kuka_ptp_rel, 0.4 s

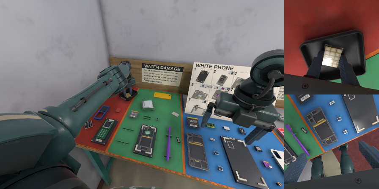R joints 97 31 -84 107 -81 97 -103, 408 -85 192, 0 0 -100, 0 -100 0, 110. L joints 88 10 122 26 -119 -75 25, 606 439 20, -1 1 -100, 84 -54 -1, 33. Torso joints 367. Base. Head 29 37. Camera 105 42 488, 70 39 -60, 49 -87 0

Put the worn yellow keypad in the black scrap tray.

L: PTP_REL {A1 -0.28, A2 -0.07, A3 -0.35, A4 -0.47, A5 -0.14, A6 0.00, A7 0.50}
L: GRIP(43.4)
